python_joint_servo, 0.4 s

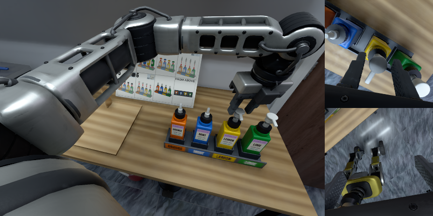R joints 149 48 -103 102 136 -112 59, 310 -211 445, 0 0 -100, 0 -100 0, 110. L joints 97 17 -88 87 -94 98 -69, 482 51 197, 14 12 -98, 66 -75 0, 42. Torso joints 484. Base. Head 37 42. Camera 107 50 474, 59 45 -67, 60 -80 0
right.servo_j([2.604, 0.829, -1.790, 1.775, 2.381, -1.958, 1.034])
right.gripper.move(0.110)
left.servo_j([1.684, 0.295, -1.544, 1.521, -1.639, 1.705, -1.211])
left.gripper.move(0.042)
torso.move(0.484)
base.move(0.000, 0.000, 0.000)
head.move(0.645, 0.735)

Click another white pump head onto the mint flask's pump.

left.servo_j([1.691, 0.295, -1.539, 1.521, -1.634, 1.712, -1.212])
head.move(0.643, 0.733)
